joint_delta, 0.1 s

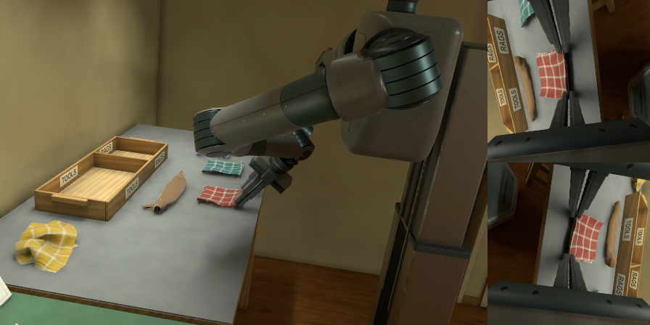R joints 33 79 -97 137 -13 -47 9, 369 -334 24, 58 20 -79, 81 -1 59, 4. L joints 62 -19 -119 103 29 -99 40, 371 -215 26, 59 -9 -80, -81 1 -59, 5. Torso joints 802. Base. Camera 253 1049 604, 9 -94 -34, -99 -13 10

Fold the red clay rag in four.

R500501500502499499500497 L500500501502501498500502 B500500500
